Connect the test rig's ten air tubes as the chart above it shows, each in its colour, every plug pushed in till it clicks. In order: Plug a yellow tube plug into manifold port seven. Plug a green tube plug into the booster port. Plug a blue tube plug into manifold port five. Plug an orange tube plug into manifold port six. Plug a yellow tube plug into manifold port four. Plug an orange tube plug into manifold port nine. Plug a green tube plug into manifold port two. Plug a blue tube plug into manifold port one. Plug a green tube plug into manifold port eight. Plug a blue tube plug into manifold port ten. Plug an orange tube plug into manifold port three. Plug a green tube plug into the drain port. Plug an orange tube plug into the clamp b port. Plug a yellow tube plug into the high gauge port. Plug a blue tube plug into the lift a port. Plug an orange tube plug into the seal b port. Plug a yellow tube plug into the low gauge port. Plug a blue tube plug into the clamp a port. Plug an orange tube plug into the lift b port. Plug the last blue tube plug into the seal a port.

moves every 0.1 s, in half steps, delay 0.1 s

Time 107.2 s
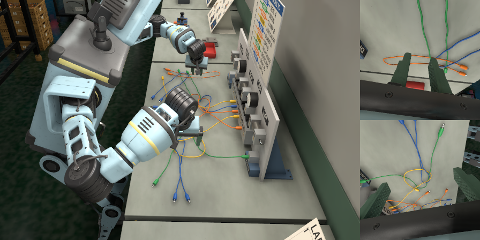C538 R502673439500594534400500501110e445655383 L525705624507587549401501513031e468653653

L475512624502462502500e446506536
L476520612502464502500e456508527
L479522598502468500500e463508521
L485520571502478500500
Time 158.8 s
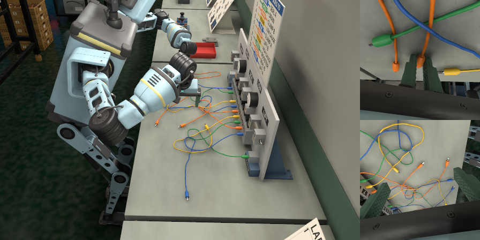C538 R503673496500594534400500501110e446656440 L489728658455587521458500409012e471664708

L505462492500488500500
L513450483500476500500e506474498
L518446471502462500500
L529456456502444500500
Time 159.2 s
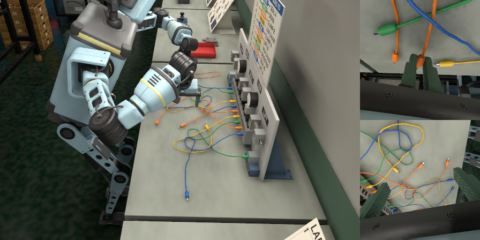C538 R503673496500594534400500501110e446656440 L491721656453587516467500406012e471661708

R500500500 L538468443500428500500
L545480433500414500500
L551488426500406500500e508494493
L555490426500402500500
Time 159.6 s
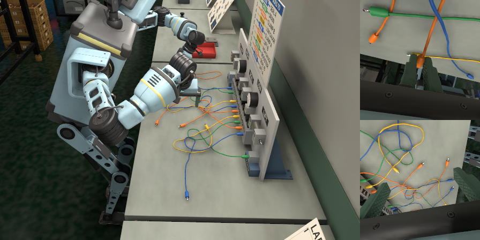C538 R503673496500594534400500501110e446656440 L498713644451587491519501402012e474659706

L557488428500402500500
L559490428500402500500
L559492430500402498500e500490500
L558490436500406498500e502484498
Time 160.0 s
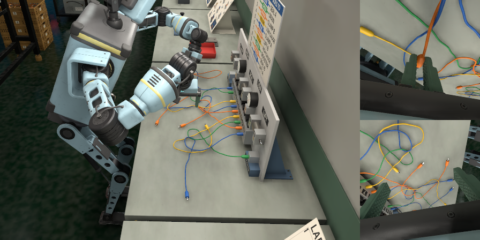C538 R503673496500594534400500501110e446656440 L511711628469587461580501440012e474659705

L556490442500412498500e507476491
L552492446500418500500e513472487
L549492450500424500500e519472481
L545494455502426500500
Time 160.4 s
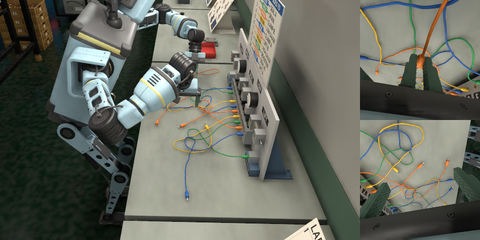C538 R503673496500594534400500501110e446656440 L523709615501587450600501503012e476654703

L545492457502428498500
L543494459500430500500
L545492459500430500500e538494449
L549494458502424500500e546524437
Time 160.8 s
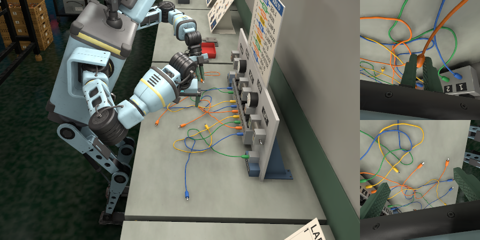C538 R503673496500594534400500501110e446656440 L533707605527587458584500554012e483649696

L555496456502420500500e551536422
L563502457500424500500
L567508461500432498500
L570512467500444498500
